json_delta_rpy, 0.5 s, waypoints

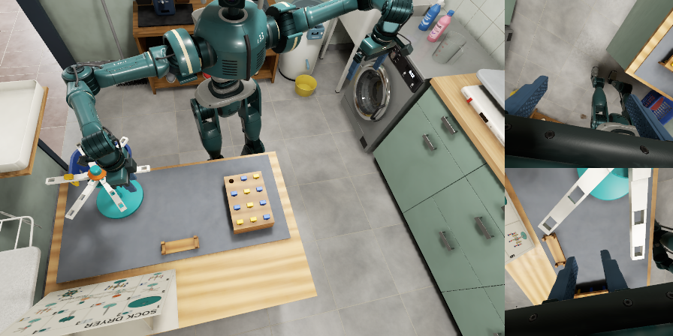R 361 -530 271, 7 7 -99, -95 29 -5, 34. L 414 301 463, 0 0 -100, 0 -100 0, 110. Base. Camera 847 -429 1070, -39 29 -87, 49 87 7

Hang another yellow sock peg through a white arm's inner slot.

{"right": {"position": {"x": 111.3, "y": 140.2, "z": -72.4}, "rotation": {"roll": 0.0, "pitch": 0.4, "yaw": 0.5}}, "left": {"position": {"x": 0.0, "y": 0.1, "z": -0.1}}}
